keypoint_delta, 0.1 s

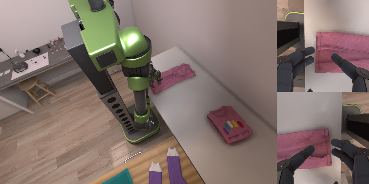R 19 877 628, 0 100 0, -90 0 -44, 35, tips 0 -26 146, 12 25 146, -12 25 146. L -40 876 749, 0 100 0, 90 0 44, 35, tips 0 26 145, 12 -25 147, -12 -26 147. Base. Camera 1009, -12 83 54, 99 15 0

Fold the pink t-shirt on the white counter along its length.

R500512502505500502497500498t500500500i500500500m500500500 L500512502504500503496500499t500501500i500500500m500500501 B500500500
